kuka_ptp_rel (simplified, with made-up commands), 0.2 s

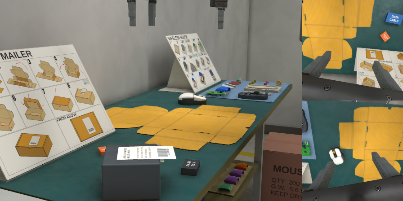R joints 126 41 -114 121 -76 23 155, 453 -281 356, 0 1 -100, -22 98 1, 83. L joints 122 3 -128 70 -68 42 142, 617 124 375, 0 0 -100, 20 98 0, 93. Torso joints 901. Base. Camera 86 1289 379, 39 -90 -20, -92 -39 -1

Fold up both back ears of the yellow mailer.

R: PTP_REL {A1 -1.43, A2 -0.58, A3 -5.50, A4 -1.99, A5 6.23, A6 -2.88, A7 -21.06}
R: GRIP(50.2)
L: PTP_REL {A1 -1.19, A2 0.67, A3 -1.83, A4 3.83, A5 5.19, A6 -2.08, A7 -13.56}
L: GRIP(60.2)
